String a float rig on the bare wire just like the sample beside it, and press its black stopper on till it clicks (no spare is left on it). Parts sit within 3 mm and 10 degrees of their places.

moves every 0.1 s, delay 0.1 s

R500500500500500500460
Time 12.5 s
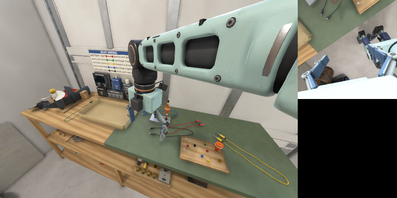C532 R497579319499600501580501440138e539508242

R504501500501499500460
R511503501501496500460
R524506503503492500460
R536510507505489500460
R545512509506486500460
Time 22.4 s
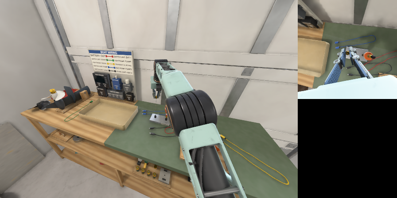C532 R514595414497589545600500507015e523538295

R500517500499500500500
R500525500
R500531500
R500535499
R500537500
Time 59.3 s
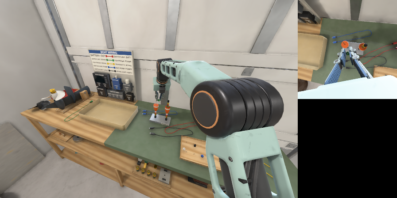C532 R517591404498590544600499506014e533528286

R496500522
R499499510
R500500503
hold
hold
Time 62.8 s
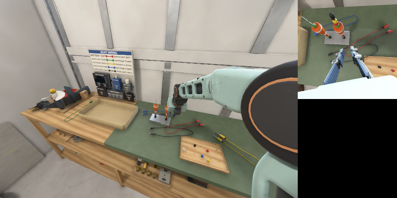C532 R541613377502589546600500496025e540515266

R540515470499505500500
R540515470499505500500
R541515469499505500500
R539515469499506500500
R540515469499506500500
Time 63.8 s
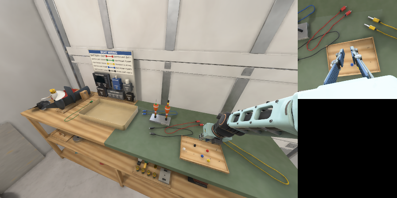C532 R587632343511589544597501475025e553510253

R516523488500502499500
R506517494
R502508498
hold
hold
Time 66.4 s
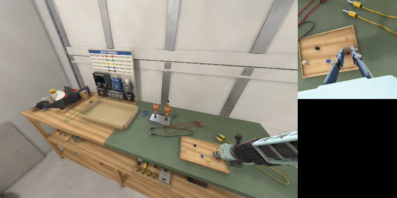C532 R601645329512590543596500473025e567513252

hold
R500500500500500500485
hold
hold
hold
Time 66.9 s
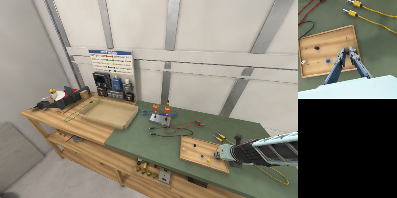C532 R601646329512590543596500473014e567513252

hold
R500500500500500500495
hold
hold
R500493500
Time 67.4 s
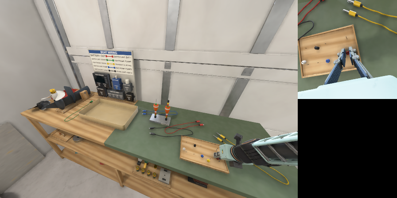C532 R601646329512590543596500473014e567513252

R500485501
R496473504
R490465509
R479467517500498500500
R470474525500496500500
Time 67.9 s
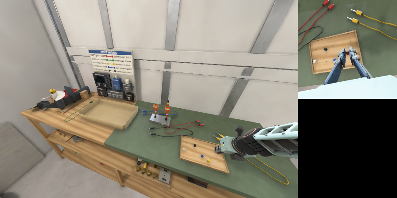C532 R596631333511590543597501474014e555509247

R464478531500495500500
R462480532500495500500
R462481532501496500500
R462482531501496500500
R462482531500495501500
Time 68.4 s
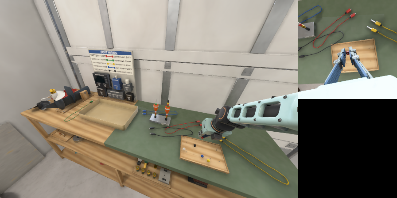C532 R578621348508590544598500482014e550509248

R462481532500495501500
R463481531501496500500
R463481531501496500500
R463481531500496500500
R463482532500495500500
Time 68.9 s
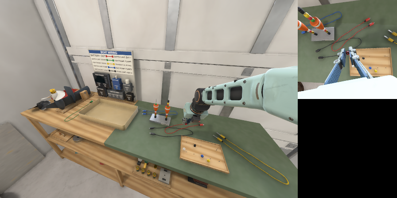C532 R557610365504590544600500490014e547510254

R462482531501495500500
R462481531501496501500
R463481531501496501500
R463481532501495500500
R462481532501495500500
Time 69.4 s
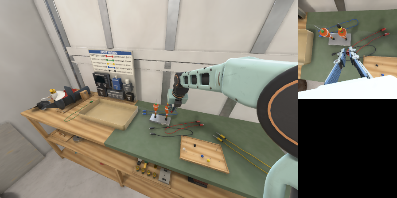C532 R536600382500590544600501498014e544514265

R462482532500495500500
R466485536500496500500
R470488540501496500500
R477493543
R485497541
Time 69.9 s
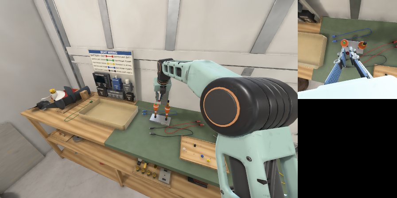C532 R516591404497590543600500507014e537529288

R493500532
R497500520
R499499509
hold
hold
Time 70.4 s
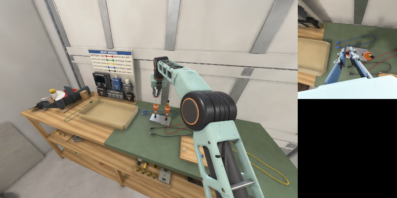C532 R514591414497590544600500506014e534538297

hold
R501503500
R501507500500499500500
R500508501
R500508500
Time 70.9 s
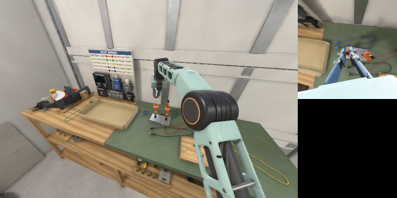C532 R514594414496589544600500507014e535538297

R500510500
R500512500
R500518500
R500521500
R500517500
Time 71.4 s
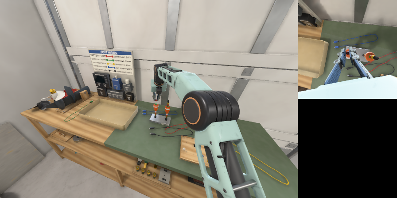C532 R514601414496590544600500507014e535538297

R500510499
R500505499
hold
hold
R500500500500500500511
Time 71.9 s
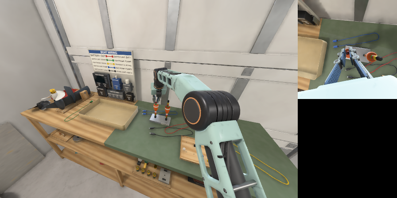C532 R514605414496589544600500507014e535538297

hold
hold
hold
R500499499
R500498494
R501496486
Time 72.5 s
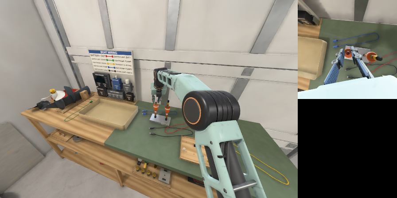C532 R514605414496589544600500507025e535538297

R504493473
R507493461
R513495457500502500500
R519501459499505500500
R526507463499510500500
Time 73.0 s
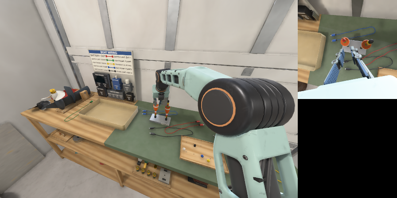C532 R517602398497589545600500506025e538524282

R529512466499514500500
R532514466499515500500
R535515465499514500500
R536515463499514500500
R535515463500514500500
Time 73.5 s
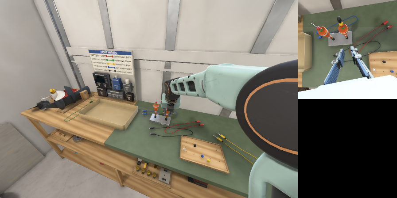C532 R534609378507589545598501483025e540514266

R535516464500514499500
R536516464499514499500
R535516464499514500500
R535515464499514500500
R536515463499514499500
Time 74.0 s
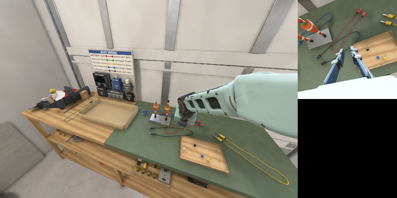C532 R554617358519589541590501457025e541510254

R536515463499514499500
R535515464500514500500
R534515465500514500500
R532515466499515500500
R530515469499515499500
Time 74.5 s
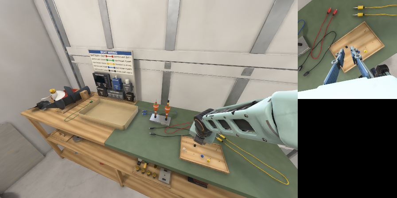C532 R575627336530589534574501433025e544508245

R525519474499511499500
R519524480499506500500
R511522488
R505516495
R501508498
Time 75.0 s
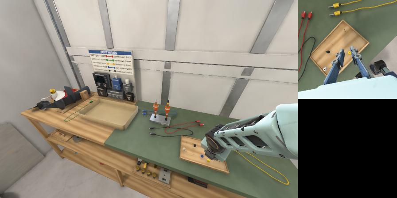C532 R586638325534589529564500423025e545509250

hold
R500500500
hold
hold
hold
R500503500
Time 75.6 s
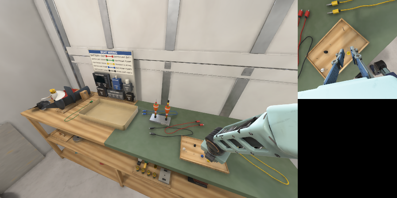C532 R586639325534589529564500423025e545509251

R500506500
R500511500
R499514500501500500500
R499513500
R500508500
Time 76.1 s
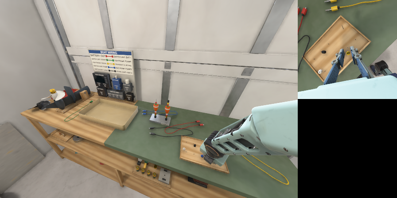C532 R586644325535589529564500423025e543510255

R500504500
hold
R500500500
hold
R500500500500501499485
R500500500
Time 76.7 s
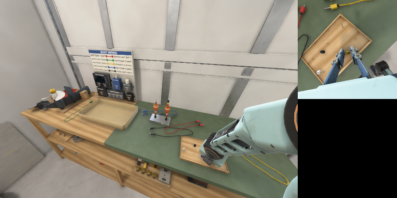C532 R586646325535589529564500423025e542511258

R500500500500500500500
hold
hold
hold
R500500500500500500495
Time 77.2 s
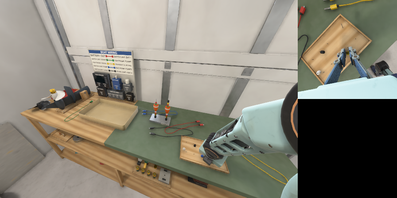C532 R586646325535589529564500423014e542511258

hold
hold
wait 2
R500494500
R499486501
R497474504
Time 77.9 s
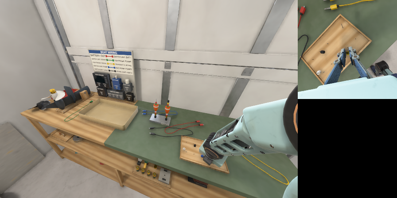C532 R586645325535589529564500423014e542511257

R493466508500499500500
R486468515500495500500
R479476522500490500500
R473480530500488500500
R469480534500487500500
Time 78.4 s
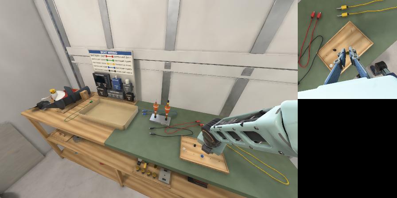C532 R580629331533589532569500428014e544508245

R468480534500487500500
R467479535500487500500
R468480535500487501500
R468481535501487501500
R468480535501487500500
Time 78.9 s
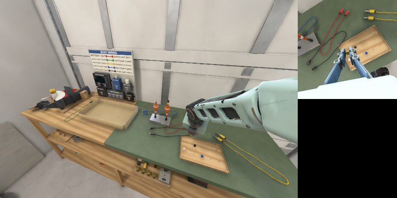C532 R560617352523589539586500449014e542509250

R467480535500487500500
R467480535500487500500
R467480535501487500500
R467480535501487501500
R468480535501487501500
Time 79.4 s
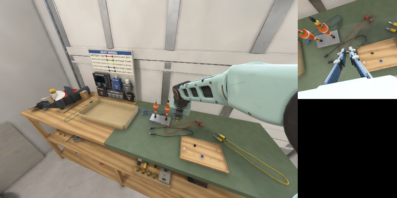C532 R543607369514589543595499469014e541511258

R468480535501488500500
R467480534501487500500
R468481533501486500500
R473483533501486500500
R476487534501489501500
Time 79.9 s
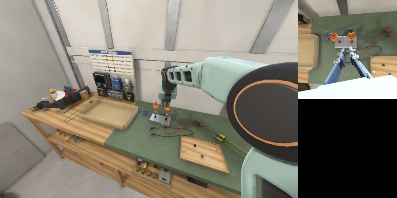C532 R524595390502589545600500497014e539519275

R479491537500492501500
R483495540
R488498540501499500500
R493499530
R497500519
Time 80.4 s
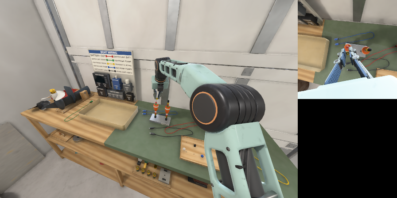C532 R515591409497590544600500507014e536532292

R499499509
hold
hold
hold
R500504500
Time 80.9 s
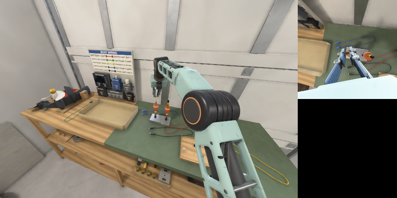C532 R514591414497589545600500507014e535537296

R500509500501500500500
R501510500
R501509500
R500512500
R499516500
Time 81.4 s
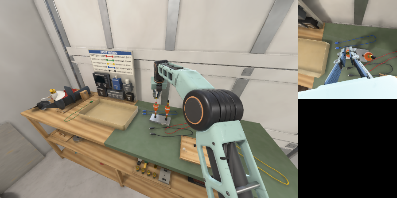C532 R515595414497589546600500507014e535536296

R500515500
R500511500
R500506500
hold
R500500499
